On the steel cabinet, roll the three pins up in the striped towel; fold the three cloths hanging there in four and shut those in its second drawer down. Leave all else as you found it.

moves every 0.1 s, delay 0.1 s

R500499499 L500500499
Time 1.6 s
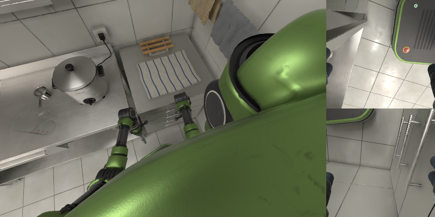C567 R538739327500600500444500583126t500425646i512574647m488574647e542654262 L459735300500600500556500417126t500575645i512426647m488426647e448653232 E466567

E498490
E492465
E485433
R500500499 L500499499 E480409
E479403
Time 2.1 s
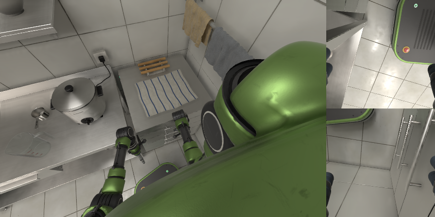C554 R533743325500600500440500580126t500425646i512574647m488574647e541658260 L456739294500600500560500420126t500575645i512426647m488426647e448657226 E464554

E482420
E489450
hold
hold
hold
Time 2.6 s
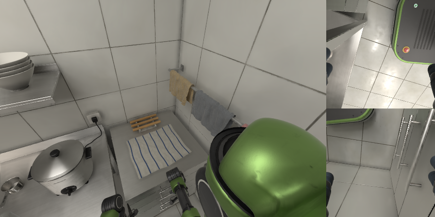C538 R527748324500600500435500576126t500425646i512574647m488574647e539663260 L452744288500600500565500424126t500575645i512426647m488426647e449663220 E460538

hold
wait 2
R495497496501500501500t500506500i500494500m500494500 L498497497501500501500t500494500i500506500m500506500
R488495492t500512500i500488500m500488500 L496495493502500501500t500488500i500512500m500512500
R476491485503500502500i500489500m500489500 L492491487504500503500t500488500i500512500m500512500
R466488480504500503500t500511499i500490499m500490499 L488487482505500504500t500489500i500511500m500511500
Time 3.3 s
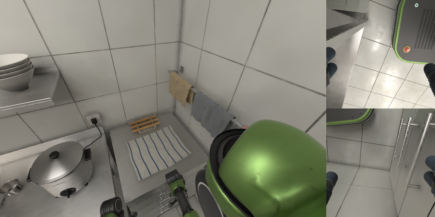C538 R522747321499600502435498576109t500436646i512562647m488562647e540663258 L450743286498600502565503424108t500563646i512438647m488438647e449663216 E460538

R458485475505500504500t500511499i500490499m500490499 L485484478506500505500t500489500i500511500m500511500
R454484472505500505500t500511500i500489500m500489500 L484482476506500505500t500489500i500511500m500511500
R452482471506500506500t500512500i500488500m500488500 L483481475507500506500t500489500i500511500m500511500
R452479471506500506500t500513500i500487500m500487500 L483479475507500507500t500489500i500511500m500511500
R456473473507500508500t500512500i500488500m500488500 L482474476509500508500t500489500i500511500m500511500
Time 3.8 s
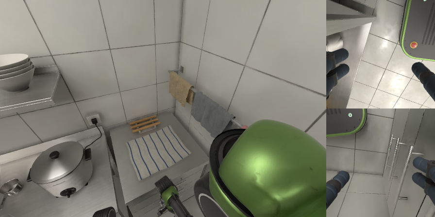C538 R506741312494599509436489576078t500452645i512547647m488547647e549662255 L444736278491599510564514424080t500549646i512452647m488452647e451665201 E460538

R462466475509500509500t500512500i500488500m500488500 L481468478510500509500t500500499i500500499m500500499
R468459478511500511500t500503500i500498500m500498500 L479462479512500510500t500493499i500506499m500506499
R472453480513500512500t500512498i500491499m500491499 L479457480513500512500t500497500i500503500m500503500
R475449482514500513500t500505500i500495500m500495500 L478454480514500512500t500495500i500505500m500505500
R476447484514500513500t500511498i500491499m500491499 L478453481515500513500t500492500i500506500m500506500
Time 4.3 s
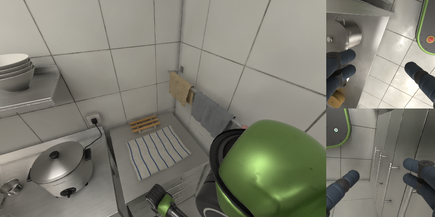C538 R492725304481595525438469572051t500467645i512535646m488535646e563658254 L436721270478594526561534428064t500541645i512460646m488460646e454663184 E460538

R479447489514500513500t500499501i500498501m500498501 L478452483515500513500t500483497i500513499m500513499
R481446495514500513500 L478452485514500512500t500496500i500503500m500503500
R485446504514500513500 L477451488514500512500t500505500i500498500m500498500
R488446511514500512500i500501500m500501500 L477451490513500512500
R489447517513500512500 L477452492513500511500
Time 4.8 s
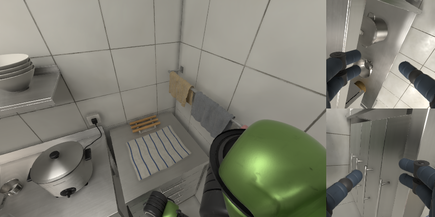C538 R484703303465584542446445564050t500466646i512533647m488533647e573655257 L426702265464582544553557437056t500537645i512464646m488464646e460658169 E460538

R490448521513500511500 L477454493512500511500
R489453527512500510500 L477459495511500510500
R488460534510500508500 L477465496510500509500
R485468542508500507500 L477473498508499507500
R484474548507500505500 L477479500507499506500
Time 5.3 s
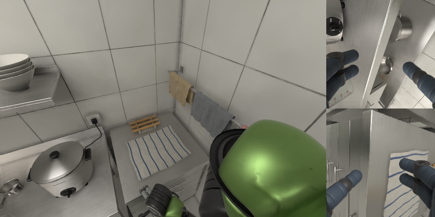C538 R479685315454571553454430554050t500466646i512533647m488533647e569656255 L417686263454569555545572447059t500539645i512463646m488463646e466655165 E460538

R484477550506500504500 L478483501506500505500
R485480548505500504500 L480485502506500505500
R488484540504500503500 L484488501504500504500
R491488530503501502500 L488492501503500503500
L493495500502500502500
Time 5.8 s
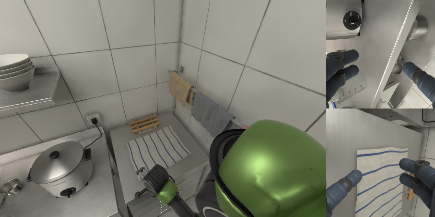C538 R473677333451565558458424550050t500466646i512533647m488533647e554661257 L409680264450563560540578452059t500539645i512463646m488463646e471655167 E460538

R498496508
hold
hold
R500500500
hold
B501499499
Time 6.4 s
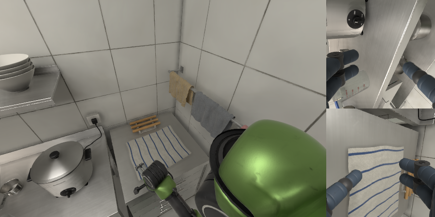C538 R473676335451565559458424549050t500466646i512533647m488533647e552662259 L408679264449561561539579453059t500539645i512463646m488463646e471655167 E460538

B506494493
B514484480
B524472467
B532463457
B536458452
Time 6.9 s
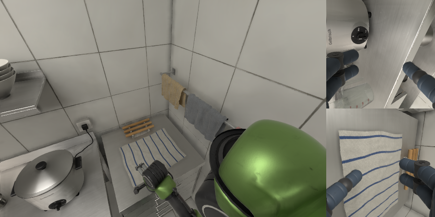C538 R473676336451564559458423549050t500466646i512533647m488533647e552662261 L409679265450561561540579453059t500539645i512463646m488463646e471656170 E460538

B536457451
B533461455
B526468462
B518478474
B508490487
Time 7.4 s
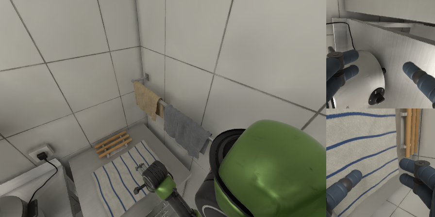C538 R473677333451565558459424550050t500466646i512533647m488533647e552662256 L408679262449562560539579452059t500539645i512463646m488463646e471655164 E460538

R499498495501500500500
hold
hold
hold
hold
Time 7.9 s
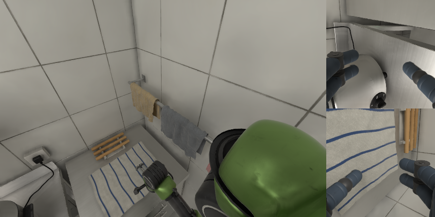C538 R473676335451564559459423549050t500466646i512533647m488533647e552662259 L408679264450561561540579453059t500539645i512463646m488463646e472655168 E460538

hold
hold
R500499498
hold
hold
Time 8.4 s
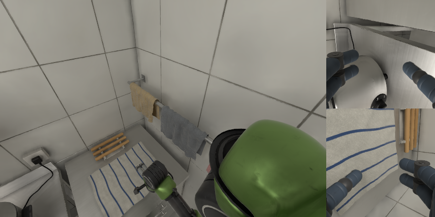C538 R473676335451564559459423549050t500466646i512533647m488533647e552662259 L408679264449561561540579453059t500539645i512463646m488463646e471655167 E460538

hold
hold
E506503
E526513
E553527
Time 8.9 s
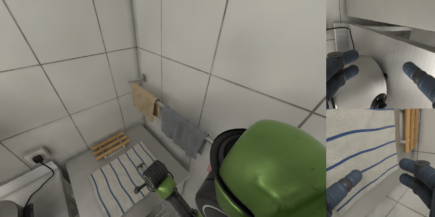C539 R476676336453564560460423550050t500466646i512533647m488533647e553661257 L409679267451561562538579452059t500539645i512463646m488463646e469655168 E462539

E573537
E572536
E550525
hold
hold
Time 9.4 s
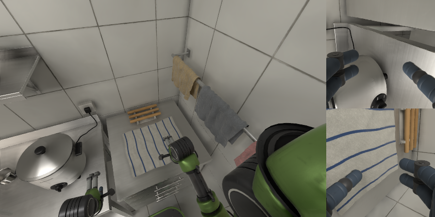C548 R510673340473564572477423560050t500466646i512533647m488533647e559658241 L425676294473561574522579442059t500539645i512463646m488463646e452652182 E479548

hold
hold
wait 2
B501500500
B508500500
B518500500
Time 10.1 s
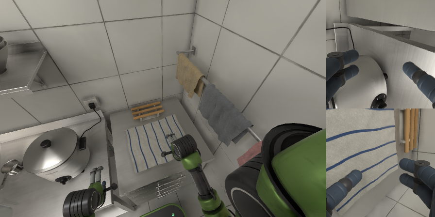C548 R511672340474564572478423560050t500466646i512533647m488533647e559658242 L426675296473561575521579443059t500539645i512463646m488463646e452652183 E480548

B524500500
B519500500
hold
hold
hold
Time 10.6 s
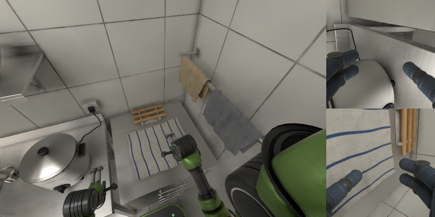C549 R512673338474565572478424561050t500466646i512533647m488533647e560658238 L426676294474562574521578442059t500539645i512463646m488463646e453651179 E480548

hold
hold
hold
hold
hold
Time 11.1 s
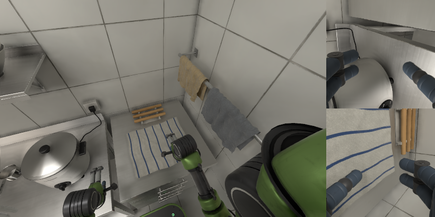C548 R511673339474564572478423560050t500466646i512533647m488533647e559658240 L426676295473562574521579442059t500539645i512463646m488463646e452652182 E480548

hold
hold
hold
hold
hold
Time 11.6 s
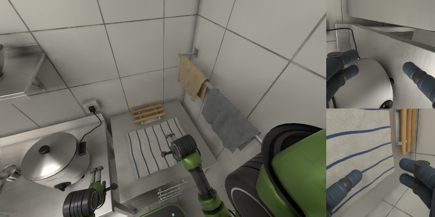C548 R511673340474564572478423560050t500466646i512533647m488533647e559658241 L426675295473561574521579442059t500539645i512463646m488463646e452652183 E480548

R497502506t500503500i500496500m500496500 L501497503501501500500t500497500i500503500m500503500
R492503513499500500500t500505500i500495500m500495500 L502493506502502501500t500496500i500502500m500502500
R485506524498500499500t500505500i500495500m500495500 L503487511504503501500t500487498i500509499m500509499
R479509535497500499500t500505500i500495500m500495500 L504483516505505501500t500498500i500501500m500501500
R474512544496500499500t500504499i500497499m500497499 L505479521507506502500t500489498i500509499m500509499
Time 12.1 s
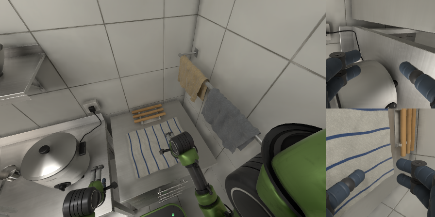C548 R506675348475566571477425562039t500472646i512527647m488527647e555660248 L427671299476558578518581445047t500532644i512468646m488468646e451653185 E480548

R471514549496500499500t500510497i500492498m500492498 L505477523507507502500t500503501i500499501m500499501
R469514551496500499500t500503499i500497499m500497499 L506475524508507502500t500503501
R469514551496500498500t500506499i500495499m500495499 L506475524508507502500
R470513551495499498500t500496502i500502501m500502501 L506476522508507502500
R471514551495499498500 L505478519507506502500
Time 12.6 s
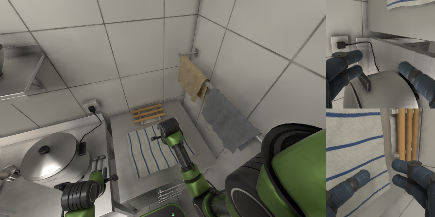C548 R494681368476571566475430567030t500476645i512523646m488523646e543660270 L429662309482549585511587452049t500534645i512467647m488467647e449656192 E480548

R472514552493500498500 L504483514505505501500
R473515552492500498500 L502489509503503501500
R475514553491500497500 L501494504
R476514553490500497500
R477514552490500496500
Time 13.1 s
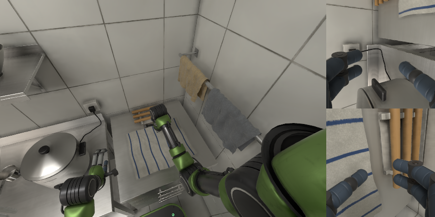C548 R483688389479579557473439574034t500474646i512525646m488525646e531653293 L430658312484546587508589455049t500534645i512467647m488467647e449657195 E480548

R478514549491500497500
R483511539493500497500
R488508528494500498500
R493504516
hold
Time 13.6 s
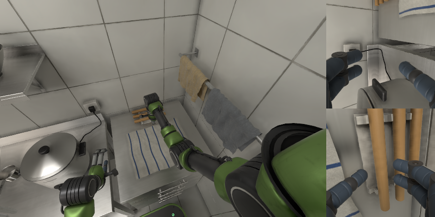C548 R478692402482585550471447580034t500474646i512525646m488525646e522641311 L430658311484546587508589455049t500534645i512467647m488467647e449657195 E480548

hold
hold
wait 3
R501499499
hold
R501498498
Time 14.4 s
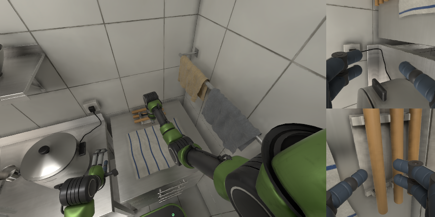C548 R477692403482585550471447580034t500474646i512525646m488525646e522640312 L430658312484546588508589455049t500534645i512467647m488467647e449657195 E480548

hold
hold
hold
R500504501
R499510503
R498516506
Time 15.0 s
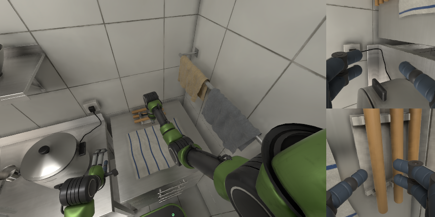C548 R477693403482585550471447580034t500474646i512525646m488525646e522640312 L430658312484546588508589455049t500534645i512467647m488467647e449657195 E480548

R497519508
R497519509
R497518509
R498514507
R499509505
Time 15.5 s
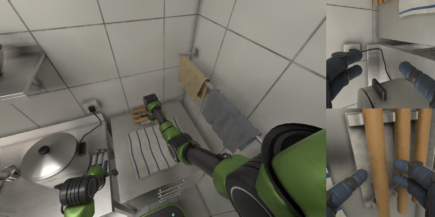C548 R476700406482585549471447580034t500474646i512525646m488525646e520637316 L430658312484546587508589455049t500534645i512467647m488467647e449657195 E480548

hold
hold
hold
Rt500505500i500496500m500496500
hold
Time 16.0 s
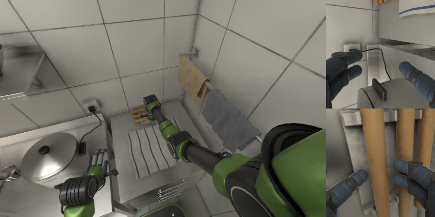C548 R475702407482585550471447580033t500474646i512524646m488524646e520636317 L430658312484546588508589455049t500534645i512467647m488467647e449657195 E480548

Rt500506500i500495500m500495500
Rt500506500i500495500m500495500
R500499499t500501500i500495500m500495500
Ri500495500m500495500
Ri500495500m500495500
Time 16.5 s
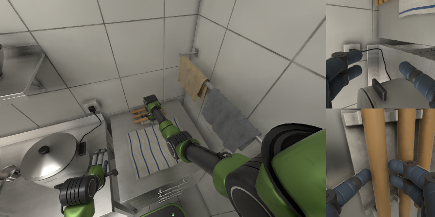C548 R475702407482585550471447580022t500479646i512518647m488518647e520636317 L430658312484546588508589455049t500534645i512467647m488467647e449657195 E480548

Rt500502499i500499500m500499500
Rt500507498i500498499m500498499
Rt500511497i500495498m500495498
Rt500513496i500492497m500492497
hold
